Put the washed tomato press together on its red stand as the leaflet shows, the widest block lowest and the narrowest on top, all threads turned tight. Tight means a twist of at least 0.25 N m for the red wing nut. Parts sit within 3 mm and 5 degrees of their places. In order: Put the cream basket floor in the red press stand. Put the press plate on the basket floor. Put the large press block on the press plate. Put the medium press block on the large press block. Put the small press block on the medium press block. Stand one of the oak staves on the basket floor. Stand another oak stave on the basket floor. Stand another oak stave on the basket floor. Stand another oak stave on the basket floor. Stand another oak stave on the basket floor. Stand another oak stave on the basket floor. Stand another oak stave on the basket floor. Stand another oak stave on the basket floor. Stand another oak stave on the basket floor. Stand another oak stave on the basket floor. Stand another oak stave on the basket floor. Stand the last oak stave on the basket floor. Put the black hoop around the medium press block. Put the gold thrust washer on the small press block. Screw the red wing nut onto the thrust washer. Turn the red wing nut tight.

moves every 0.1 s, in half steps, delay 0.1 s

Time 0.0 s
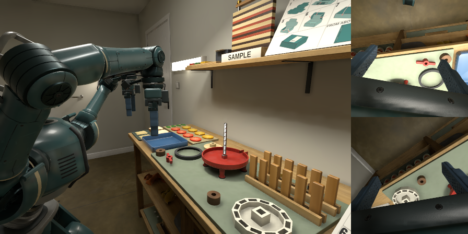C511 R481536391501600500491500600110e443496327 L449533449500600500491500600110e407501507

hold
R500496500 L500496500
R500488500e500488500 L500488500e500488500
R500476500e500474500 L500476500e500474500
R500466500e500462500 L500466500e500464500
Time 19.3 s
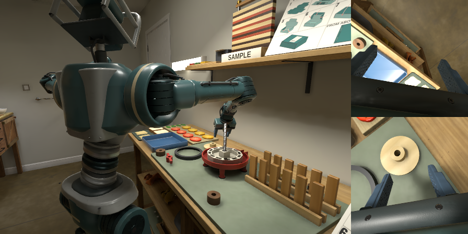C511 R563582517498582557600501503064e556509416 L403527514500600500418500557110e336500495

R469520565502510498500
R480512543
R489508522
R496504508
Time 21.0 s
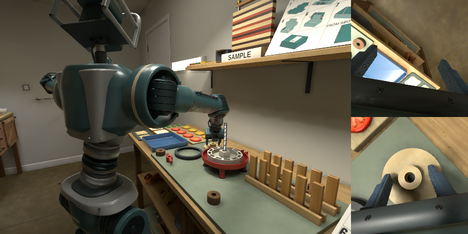C511 R555601533503581558600501493063e540526434 L403527514500600500418500557110e336501495

R500502500500500500460
R500500500500500500460
R500500500500500500460
hold
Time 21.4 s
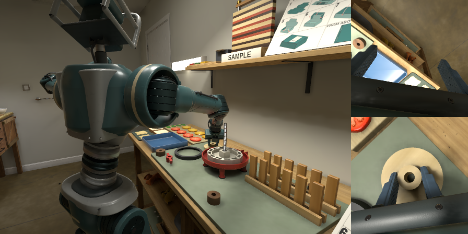C511 R555601533503581558600501493039e539526434 L403527514500600500418500557110e336501495

R500492500
R500480500
R502456492
R501430476
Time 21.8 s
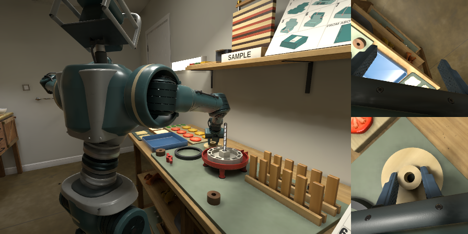C511 R555599533503581558600501493039e540525434 L403527514500600500418500557110e336501495

R502412456
R501406432
R499404416e556408414
R500402412
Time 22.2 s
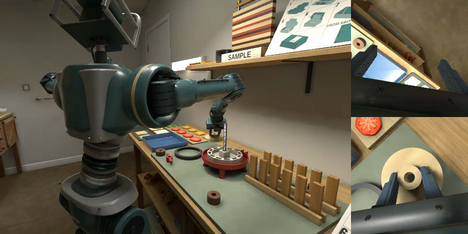C511 R556580522504581558600500493039e551506424 L403527514500600500418500557110e336501495

R500404412e540440400
R500406412e534458393
R500406412e524462393
R500404410e514462397
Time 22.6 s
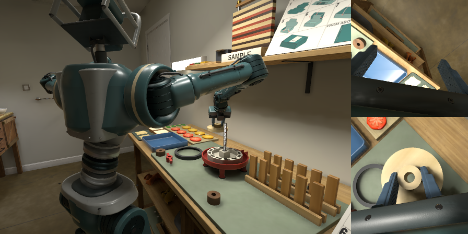C511 R556560503504581558600500493039e560492402 L403527514500600500418500557110e336500495

R500406408e508472394
R500414404e502484392
R500428402e498498392
R502446400e494512396
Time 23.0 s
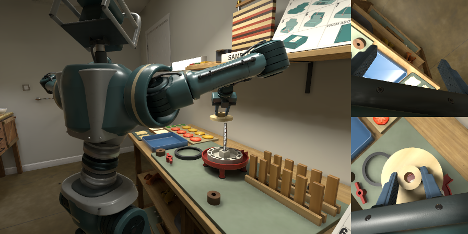C511 R556541482504581558600500493039e562486379 L403527514500600500418500557110e336500495

R502472414
R501504438
R501524466
R501528486
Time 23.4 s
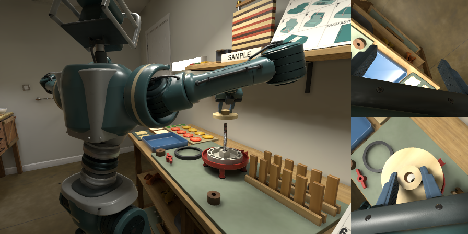C511 R557537466504581558600500493039e561491360 L403527514500600500418500557110e336500495

R500522496
hold
hold
hold
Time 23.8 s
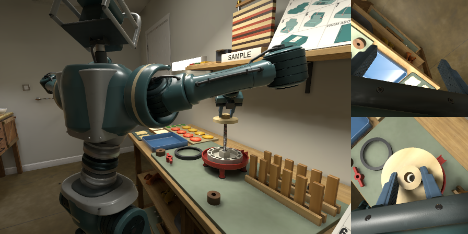C511 R557541465504581558600500494039e561493358 L403527514500600500418500557110e336500495

hold
hold
R502498502
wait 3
R500508498
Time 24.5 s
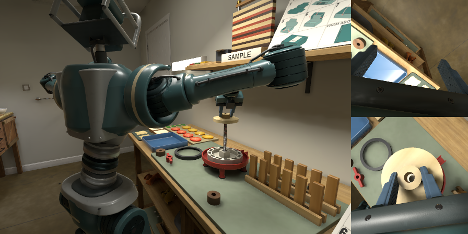C511 R557541465504581558600500493039e561493358 L403527514500600500418500557110e336500495

R500516498
R500520498
R498524498
R498534500e504518502
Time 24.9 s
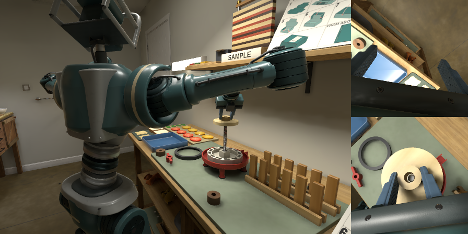C511 R557544465504581558600500494039e561494358 L403527514500600500418500557110e336500495

R500544500e506526502
R500562500
R500576498
R500584498
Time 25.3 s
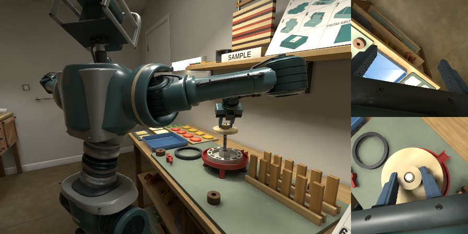C511 R557556465504581558600500494039e562498359 L403527514500600500418500557110e336500495

R500582500e507528514
R500576500e505528518
R500568500
R500546500
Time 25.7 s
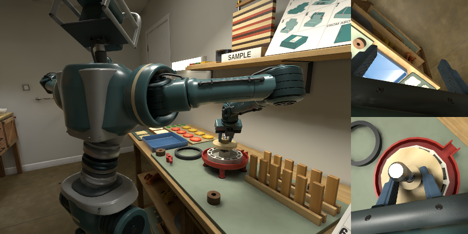C511 R557574465504581558600500494039e564503362 L403527514500600500418500557110e336500495

R500526498
R500512498
R500502500500498500500
hold
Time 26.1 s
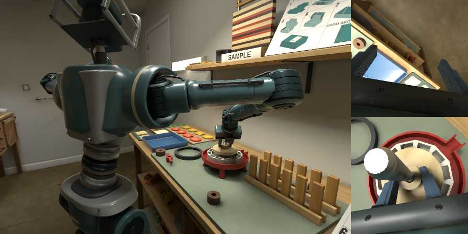C511 R557578465504581558600500494039e564506364 L403527514500600500418500557110e337501495

hold
R500502500500500500517
hold
hold
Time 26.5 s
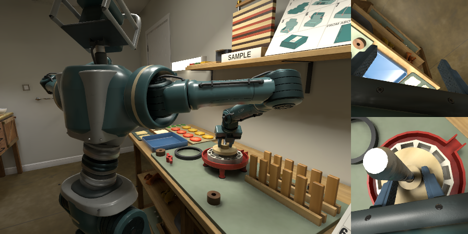C511 R557579465503581558600500494048e564506364 L403527514500600500418500557110e337501495

hold
R500498500
R498488496
R498474492500500500526
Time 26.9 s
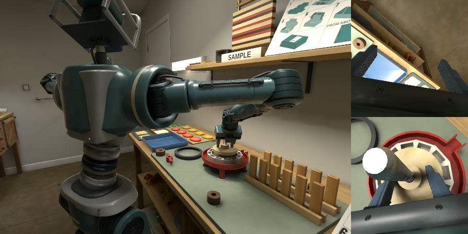C511 R557578465503581558600500494056e564506364 L403527514500600500418500557110e337501495

R495456480
R489448466
R476460453
R462480448498498500500
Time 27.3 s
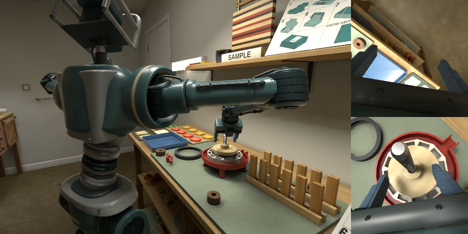C511 R556570461503581558600500494078e562505357 L403527514500600500418500557110e337501495

R447500470498496502500e493504476
R436512499498496502500e507490516
R421522533498494500500e521482573
R410526558496490500500
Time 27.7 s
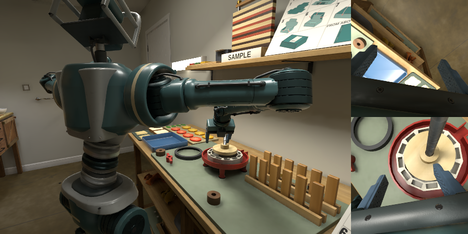C511 R545569454502582557600500496082e561506352 L403527514500600500418500557110e336500495

R405526572496490500500
R405526576496490500500
R407528576496490500500e498504644
R407528578498490500500e484512639
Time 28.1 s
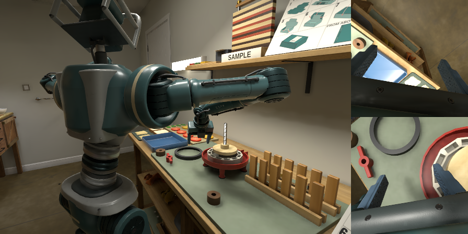C511 R522575471498584555600500505082e565504379 L403527514500600500418500557110e336501495

R407528578498490500500e470516635
R405526576496488500500e461518624
R407526578496488500500e449520618 Le498502500
R407528578498490500500e441522612
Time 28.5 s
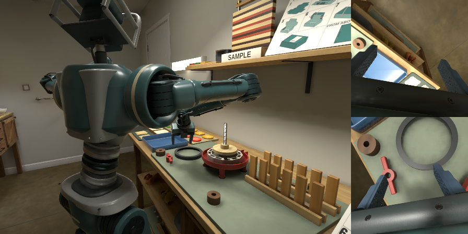C511 R502582487493585552599500513082e559507409 L403527514500600500418500557110e336501495

R407526578498490500500e432524601
R409526574498492500500e426526591
R419522567500494500500e429522575
R432520557500496500500
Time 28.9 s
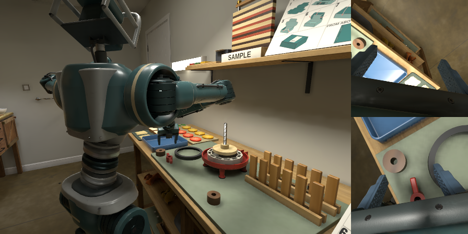C511 R481587504490586550598500519082e544512431 L403527514500600500418500557110e336500495

R454514542
R473508525
R490502512
hold
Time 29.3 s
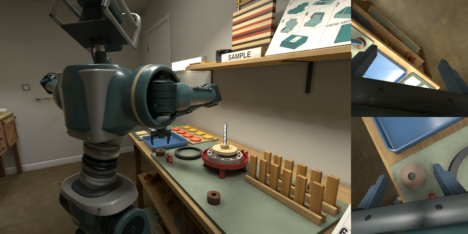C511 R472590512490586549598500520082e534516441 L403527514500600500418500557110e336501495

R500500500
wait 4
R500502498
hold
hold
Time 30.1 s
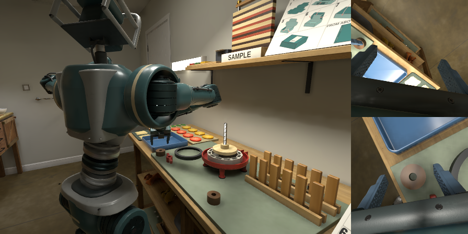C511 R472590511490586549598500520082e533516441 L403527514500600500418500557110e336501495

hold
R502508500
R502520502
R502540502
R502552502
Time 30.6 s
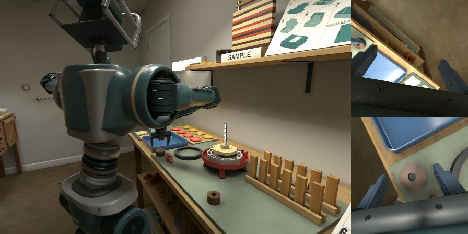C511 R472593512490586549598500520082e533517441 L403527514500600500418500557110e336501495

R502550500
R500540500e490522502
R498528500e492512502
R500518500500500500460
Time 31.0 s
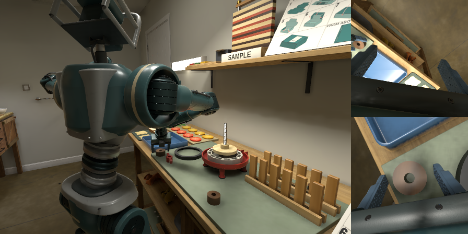C511 R473603512490586549598500520082e531524441 L403527514500600500418500557110e336501495

R500510500500500500460
R500504500500500500460
R500500500500500500460
R500498500500500500460
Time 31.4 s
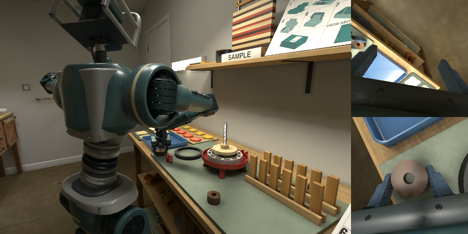C511 R472605512489586549598501520059e531525441 L403527514500600500418500557110e336500495

R502498500500500500490
R502498500500500500490
R500488500500500500490
R502472498
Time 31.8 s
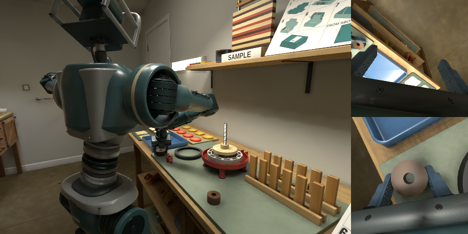C511 R473605512489586549598501520057e531525441 L403527514500600500418500557110e336500495

R514450493
R531432483
R553424470e554440464
R572422459e566432447
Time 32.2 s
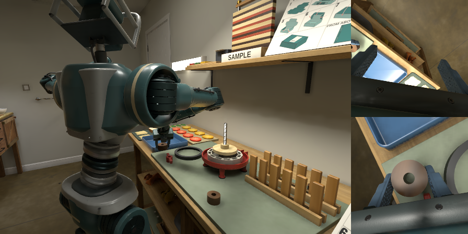C511 R477593509490586550598500520057e536519439 L403527514500600500418500557110e336500495

R582424453e569436431
R584426451e565442421
R586424454e560444412
R586428452e550450410
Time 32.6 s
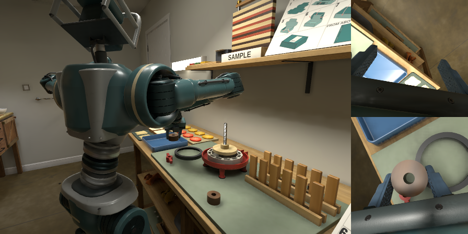C511 R495576499490586550598500520057e550505425 L403527514500600500418500557110e336500495

R586428452e544454404
R586428452e536462401
R586426452e528470399
R586426452e522480399
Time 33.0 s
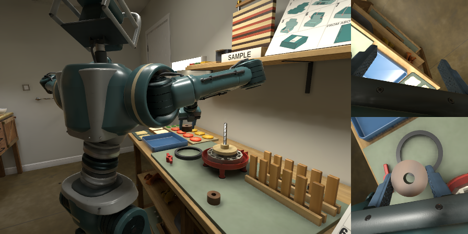C511 R514560489490586550598500520057e560495404 L403527514500600500418500557110e336500495

R588428452e516488401
R590434452e510494406
R594442450
R596450448
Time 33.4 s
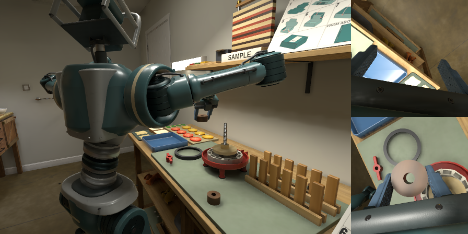C511 R533545478490586550598500520057e563492382 L403527514500600500418500557110e336501495

R596464446
R590480450
R568504463
R543524478
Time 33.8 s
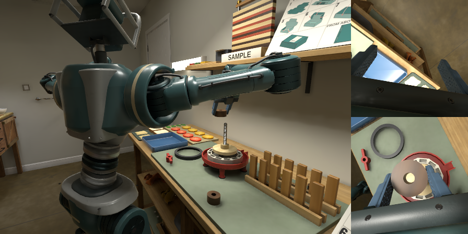C511 R553539467490586550598500520057e563496366 L403527514500600500418500557110e336501495

R520530489
R508524496
R500514500
hold
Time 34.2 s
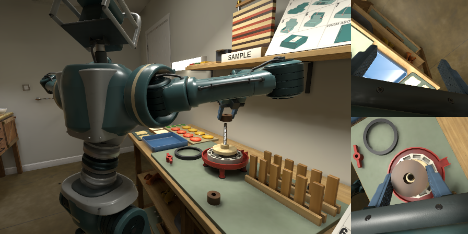C511 R557544465490586549598500520057e563499363 L403527514500600500418500557110e336501495

hold
R500500500
hold
R500508500
R500516500
R500522500
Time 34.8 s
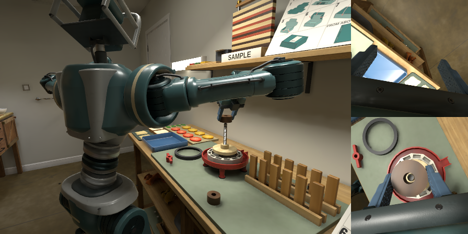C511 R556546465490586549598500520057e563500363 L403527514500600500418500557110e336501495

R500524500e500500500
R500536500e500500498
R500548500
R498566500
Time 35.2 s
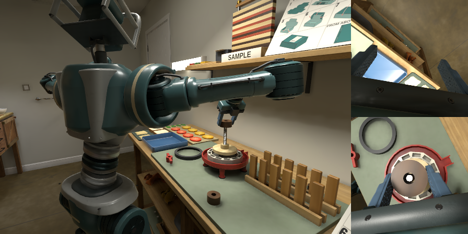C511 R557552465490586549598500520057e563500363 L403527514500600500418500557110e336501495

R500576500
R500576500
R500566500
R500548500
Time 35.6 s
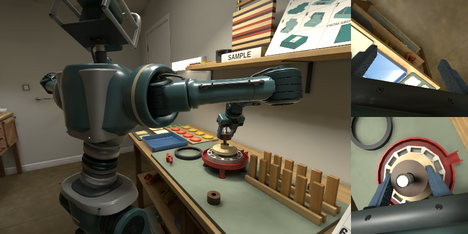C511 R557568466490586549598500520057e564504364 L403527514500600500418500557110e336501495

R500528500
R500512500
hold
hold
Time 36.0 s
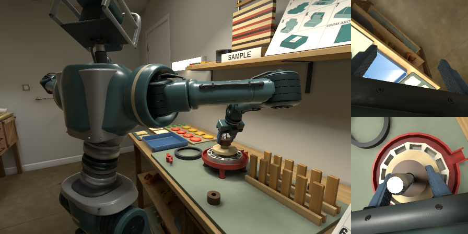C511 R557573466490586550598500520057e564506366 L403527514500600500418500557110e336501495

hold
R500502498500500500517
hold
R500500500
hold
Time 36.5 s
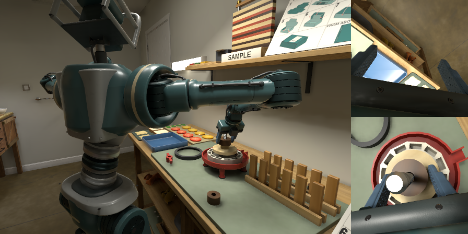C511 R557574466490586550598500520070e564506365 L403527514500600500418500557110e336501495

R500492500
R500482496
R502466490
R501450482
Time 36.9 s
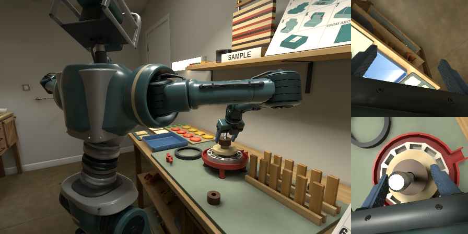C511 R557572465490586550598500520074e564506365 L403527514500600500418500557110e336501495

R493450466500498500500
R482466445502492500500
R469494423502486502500
R460518406502478502500
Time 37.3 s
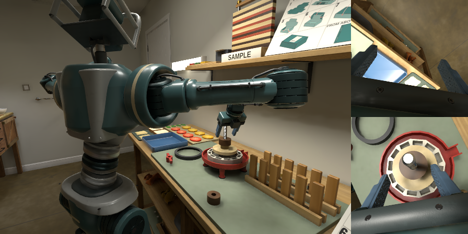C511 R555563458489586550597499522074e562506355 L403527514500600500418500557110e336501495

R454536400504472502500
R452548400504470502500
R454554402504470502500
R454556404504470502500e437522423
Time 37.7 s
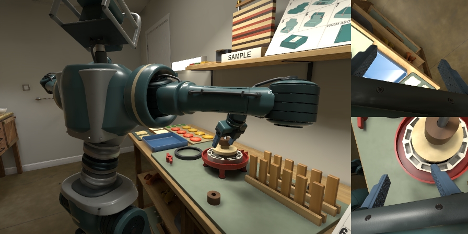C511 R546569437479585549592499540074e552511335 L403527514500600500418500557110e336501495

R454556404504470504500e435524429
R456556404504470504500
R458554408502474502500
R465546422502482502500
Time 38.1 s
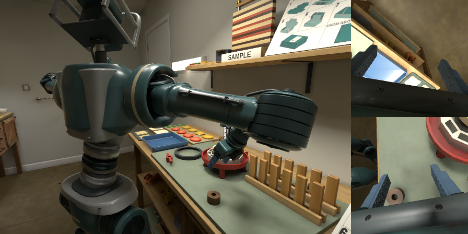C511 R538580418469583547582499557074e539515320 L403527514500600500418500557110e336501495

R474534441502490502500
R484524461500496500500e471502483
R491514480e481504487
hold
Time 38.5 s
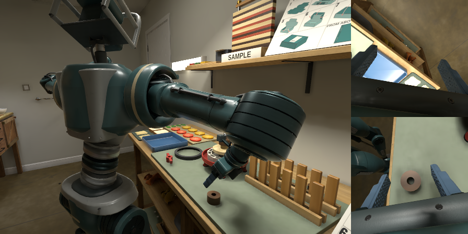C511 R531590402462582544575499566074e529515313 L403527514500600500418500557110e336501495

hold
hold
hold
R500510500
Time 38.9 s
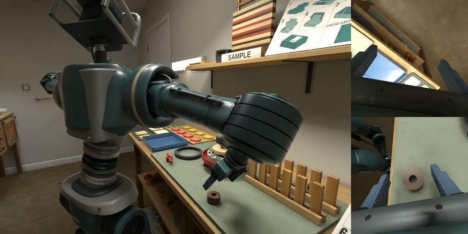C511 R530590402463582544575499566074e528515312 L403527514500600500418500557110e336501495

R502522500500498500500e520490511
R502538498e537478524
R502552498e547474530
R500552500e545486534
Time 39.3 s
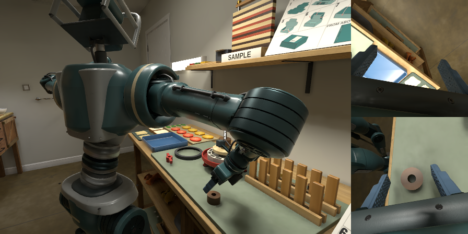C511 R531595402462582543575499567074e532513315 L403527514500600500418500557110e336500495

R500540500e539488530
R500528500
R500520500500500500460
R500510500500500500460
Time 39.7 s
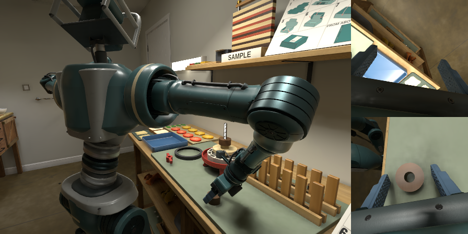C511 R531604402462582543575499567074e540510321 L403527514500600500418500557110e336501495

R500502500500500500460
R500500500500500500460
R500500500500500500460
R500500500500500500490
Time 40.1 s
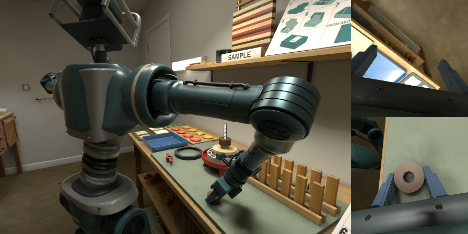C511 R530605402462582543575500566047e541511322 L403527514500600500418500557110e336501495

R500498500500500500490
R500486500500500500490e498492496
R502470504e490484492 Le502498500
R505446516500502500500e483484485
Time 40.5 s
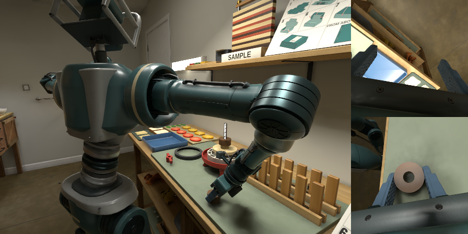C511 R531603402462582544575500566047e541510322 L403527514500600500418500557110e336500495

R513422531
R522408553500506500500
R529406571500508500500
R533406581500510500500
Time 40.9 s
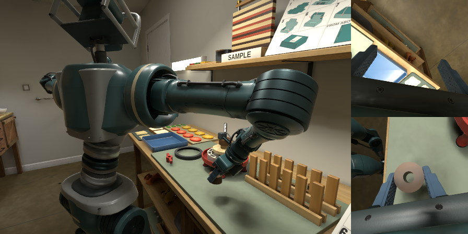C511 R534586410464582545577499564047e538508319 L403527514500600500418500557110e336500495

R535406584500512500500
R534406586500514500500
R534406586502514500500
R535408584502512500500
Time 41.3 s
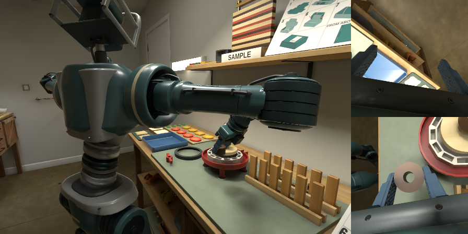C511 R541566428468582547582500557047e546509327 L403527514500600500418500557110e336500495

R537410584500512500500
R538412590500514500500
R538420594502514500500
R538438594502510500500e538480590 Le500502500
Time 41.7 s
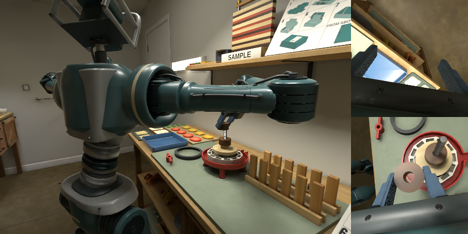C511 R549546447472582550587500549047e556509342 L403527514500600500418500557110e336500495

R536460588500506500500
R529490569500504500500
R518518545
R509530520502502498500
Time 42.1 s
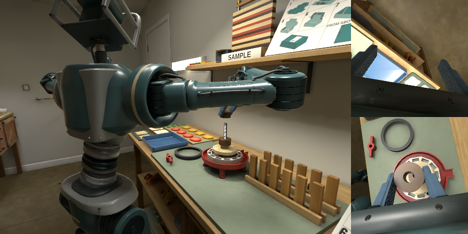C511 R555540464474582551589500545047e563506360 L403527514500600500418500557110e336501495

R504526506
R500516498
R500506498
hold
